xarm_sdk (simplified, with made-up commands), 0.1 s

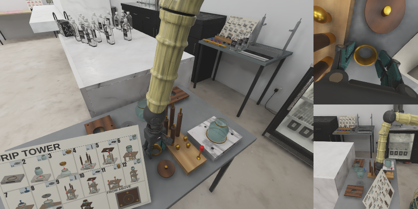R 683 -258 785, 0 -1 -100, 45 89 0, 67. Camera 480 78 1382, 39 -67 -64, -87 -50 0
arm.set_servo_cartesian([683.0, -258.3, 784.6, -179.8, 0.4, 153.4])
arm.set_gripper_position(508)

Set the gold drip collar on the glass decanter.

arm.set_servo_cartesian([682.2, -258.8, 784.2, -179.8, 0.4, 153.4])
arm.set_gripper_position(205)
